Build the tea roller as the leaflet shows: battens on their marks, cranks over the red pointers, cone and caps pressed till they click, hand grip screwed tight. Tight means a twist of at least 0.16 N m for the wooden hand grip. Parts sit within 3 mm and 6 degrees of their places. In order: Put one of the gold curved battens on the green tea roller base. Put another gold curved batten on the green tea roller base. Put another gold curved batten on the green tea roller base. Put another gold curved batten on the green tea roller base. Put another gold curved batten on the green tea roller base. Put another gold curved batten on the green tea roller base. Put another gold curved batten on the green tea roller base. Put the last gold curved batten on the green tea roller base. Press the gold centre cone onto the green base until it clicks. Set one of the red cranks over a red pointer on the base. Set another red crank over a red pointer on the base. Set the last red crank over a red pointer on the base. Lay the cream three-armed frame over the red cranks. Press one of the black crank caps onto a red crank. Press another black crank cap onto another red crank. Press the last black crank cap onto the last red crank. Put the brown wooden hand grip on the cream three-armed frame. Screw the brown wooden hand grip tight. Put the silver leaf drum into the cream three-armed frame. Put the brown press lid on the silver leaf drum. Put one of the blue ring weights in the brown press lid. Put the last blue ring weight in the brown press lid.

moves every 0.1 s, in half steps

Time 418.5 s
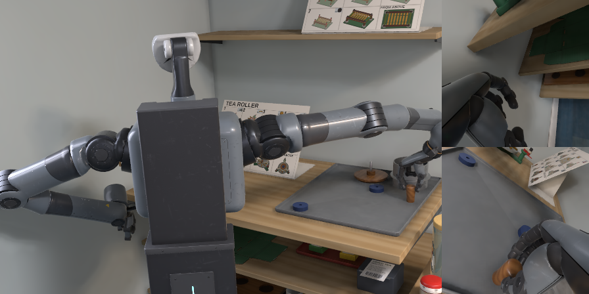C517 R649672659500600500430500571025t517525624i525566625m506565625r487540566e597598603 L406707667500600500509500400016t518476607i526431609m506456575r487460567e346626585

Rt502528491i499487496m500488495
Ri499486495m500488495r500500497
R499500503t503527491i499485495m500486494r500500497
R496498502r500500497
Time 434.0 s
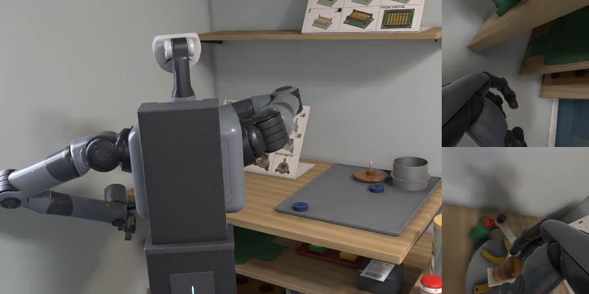C517 R454648709501600499470501595048t517514623i526578625m506578625r487541562e547594659 L406706667500600500509500400016t518476607i526431609m506456575r487460567e346626585

R496498497501388502500m500502500r500499505
R496496500502398504500t500500501i500501500e535484484
R499496503500410504500r500500502
R501496502500416504500r500500501
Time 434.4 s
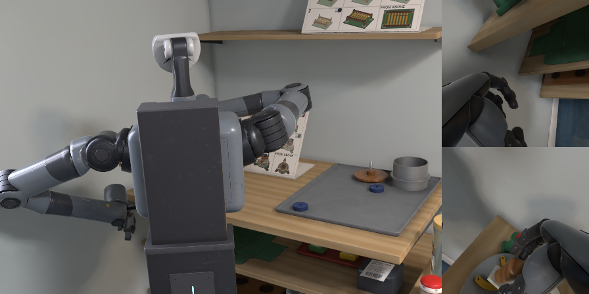C517 R453648709501600500414501550050t517513624i526579625m506579625r487540566e554591656 L406707667500600500509500400016t518476607i526431609m506456575r487460567e346626585

R501498502499418503500t500501500
R499498503501418502500e469518514
R498496501501412502500
R497496499500402500500
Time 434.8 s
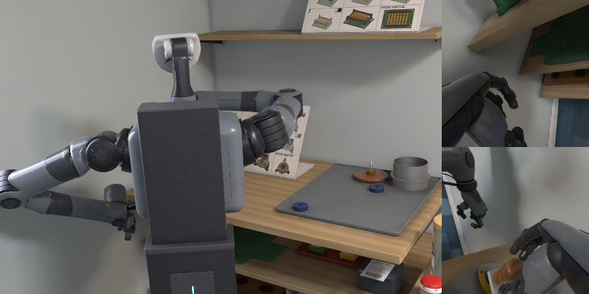C517 R453648709501600501401501487049t517514624i526579625m506579625r487540566e548596659 L406707667500600500509500400016t518476607i526431609m506456575r487460567e346626585

R499498498498392501500
R500498500498386501500e373510520
R500500500500390500500
R500498500500402500500
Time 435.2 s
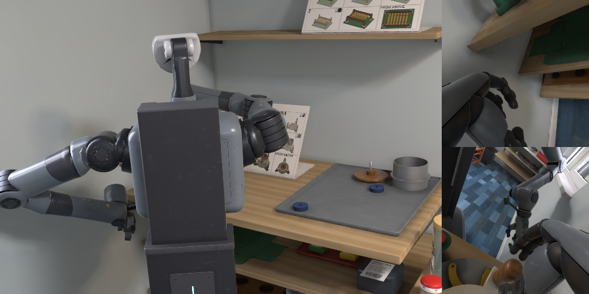C517 R453648709499600500442500419049t517514624i526579625m506579625r487540566e523599663 L406707667500600500509500400016t518476607i526431609m506456575r487460567e346626585

R502498499501414497500
R502498499501442497500
hold
R504500498501496497500
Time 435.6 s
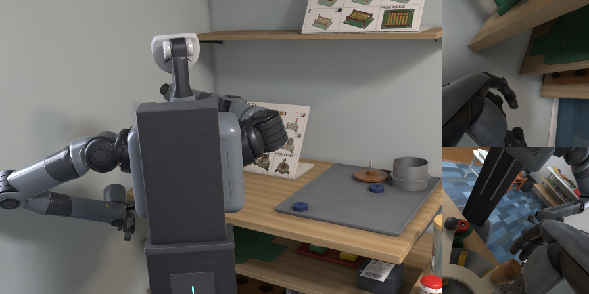C517 R453648708500600500472500404049t517514624i526579625m506579625r487540566e503598659 L406707667500600500509500400016t518476607i526431609m506456575r487460567e346626585

R504500500
hold
hold
R500498500t500501500i500498500m500499500
